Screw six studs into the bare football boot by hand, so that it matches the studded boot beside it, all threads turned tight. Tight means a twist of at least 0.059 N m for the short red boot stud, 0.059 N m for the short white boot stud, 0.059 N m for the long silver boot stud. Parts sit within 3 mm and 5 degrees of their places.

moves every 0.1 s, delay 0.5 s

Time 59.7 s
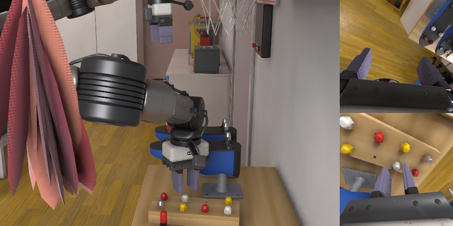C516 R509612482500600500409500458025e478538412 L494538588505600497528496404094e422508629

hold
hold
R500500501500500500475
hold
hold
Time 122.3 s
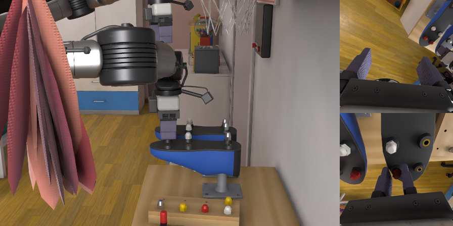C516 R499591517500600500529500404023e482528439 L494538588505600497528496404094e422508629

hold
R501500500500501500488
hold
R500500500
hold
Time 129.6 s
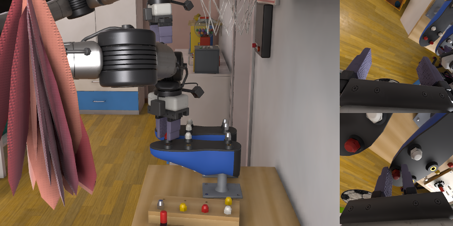C516 R499591517500600499576500435022e482528439 L494538588505600497528496404094e422508629

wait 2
R500500500500504500500
R500500500500525500500
R500500500500548500500
R500500500500560500500e500497501
R500500500500563500500
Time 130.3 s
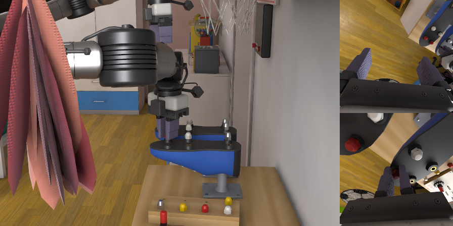C516 R499591517500600500576500435015e482528439 L494538588505600497528496404094e422508629

R500500500500564500500
R500500500500563500500e500497501
R500500500500563499500
R500500501500563499500e500496502
R500500501500564500500
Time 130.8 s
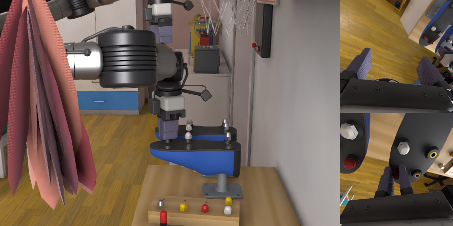C516 R499591517500600500520500402014e482528439 L494538588505600497528496404094e422508629

R500500501500564500500e500496502
R500500501500564500500
R500500501500563500500e500496503
R501500501500563500500
R501500501500563500500e500495503
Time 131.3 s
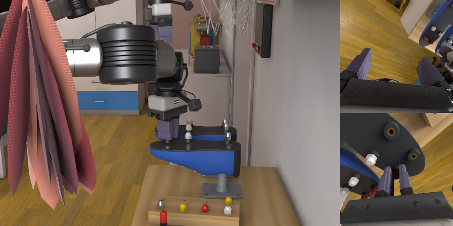C516 R499591517500600500428500430015e482527439 L494538588505600497528496404094e422508629

R501500501500563500500
R501500501500564500500e499493501
R501500501500564500500
R501500501500562500500
R501500501500552500500e500496503
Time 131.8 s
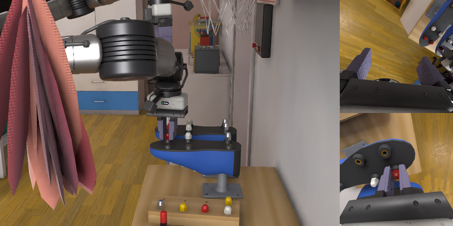C516 R499591517500600500410500544014e482525439 L493538588505600497528496404094e422508630

R501500500500539500500
R501500500500522500500
hold
hold
hold
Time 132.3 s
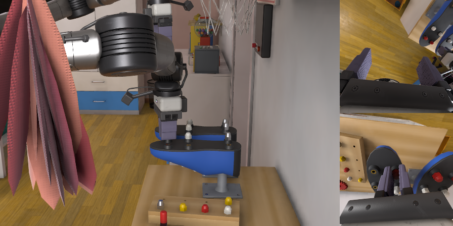C516 R498591517500600500488500599014e482523440 L493538588505600497528496404094e422508629

R500500501500501500510
hold
hold
hold
hold
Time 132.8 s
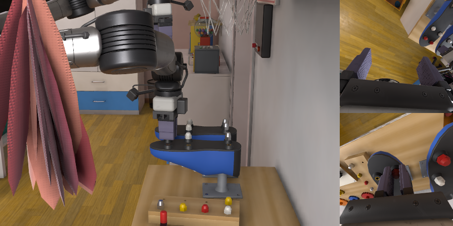C516 R499591517500600500524500597015e482522440 L494538588505600497528496404094e422508630

hold
R500496499500493500500
R501487497500479500500
R505482488500468500500
R512483473500464500500e498492474
R517490459500464500500e497495464
R520495452500464500500e496499461
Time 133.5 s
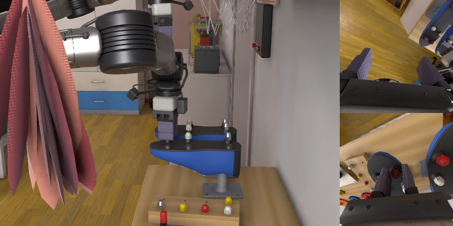C516 R499591517500600500522500598025e482522440 L494538588505600497528496404094e422508630

R520499451500464500500e494502459
R521500451500463500500e493504461
R521503451500463500500e492504464
R521506451499464500500
R518515455499464500500
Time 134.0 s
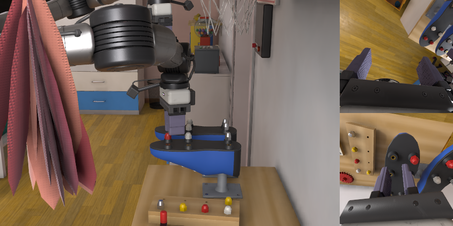C516 R505584502500600500463500593025e481520426 L494538588505600497528496404094e422508629

R516526461500463500500
R512539471500467500500
R507545483500475500500
R503543493500484500500e501519502
R501533499e502513505
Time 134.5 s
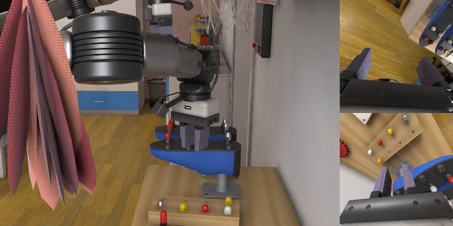C516 R516587478500600500415500552025e477523408 L494538588505600497528496404094e422508630

R500519500e501510503
R500509500e500506501
hold
hold
hold
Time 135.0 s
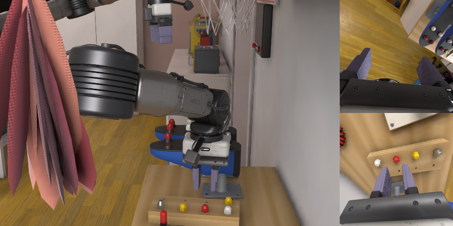C516 R520606470499600500401499516025e477533405 L493538588505600497528496404094e422508629

R500504500
R500510500
R500517500
R500519500
R500516500
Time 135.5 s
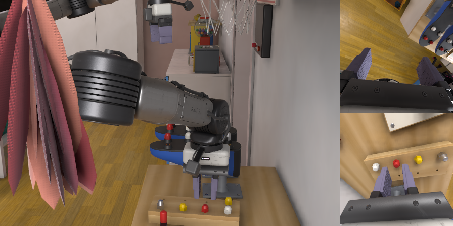C516 R520609470500600500401500516025e477535406 L494538588505600497528496404094e422508630

R500511500
R500505500
hold
R500500500
hold
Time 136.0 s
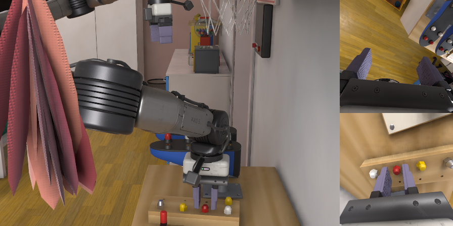C516 R520616470499600500401499516025e477539407 L493538588505600497528496404094e422508630

R500500500500499500475
hold
hold
hold
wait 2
R500499500
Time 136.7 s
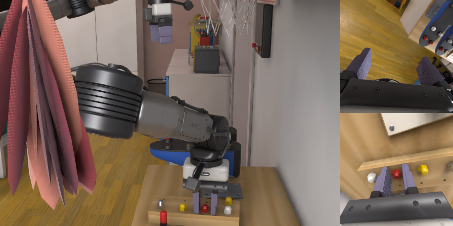C516 R520617470500600500401500515019e477540407 L494538588505600497528496404094e422508630

R500491500
R500481500
R501468500e499480494
R501458500500498500500
R500453499499488500500
R500455500500475500500
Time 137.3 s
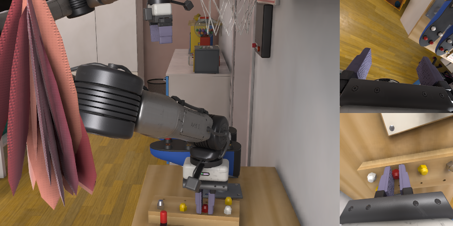C516 R520617470500600500401500515014e477540407 L494538588505600497528496404094e422508630

R499459501500462500500
R498462504500454500500e498481498
R492474515500451500500e501486505
R486486527500450500500e505492514
R481496534500450500500e507499518
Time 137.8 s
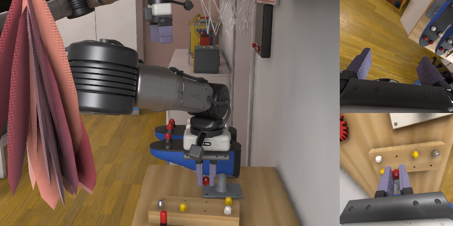C516 R520598469500600500400500504014e476531404 L494538588505600497528496404094e422508629

R481499535500450500500e507500520
R481501534500450500500e507501521
R481500534500451500500e507501523
R481500535500451500500e507501525
R481500535500450500500e506502524
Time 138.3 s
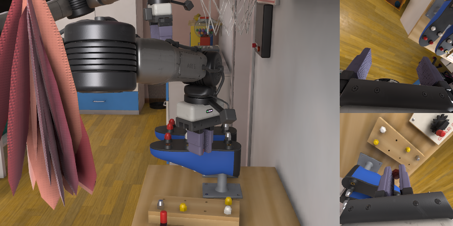C516 R516585477500600500429500430014e476523405 L494538588505600497528496404094e422508629

R482500532500450500500e505501523
R484500528500450500500
R489500521500450500500
R493500514501453500500
R496500507501470501500
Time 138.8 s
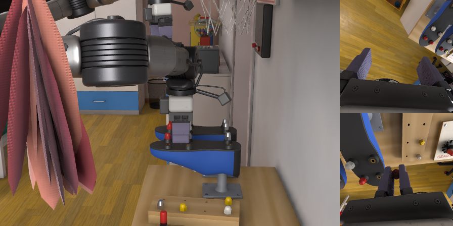C516 R504585496500600500517500402014e480524419 L494538588505600497528496404094e422508629

R498500502500488500500
R500500500
hold
hold
R500504499
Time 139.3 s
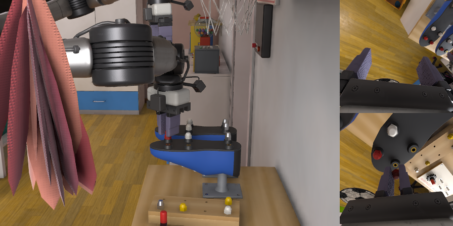C516 R499585506500600501582501443014e482526426 L494538588505600497528496404094e422508629

R500507499
R500510500e500501501
R500509500
R500507500
R500505500
R500504500
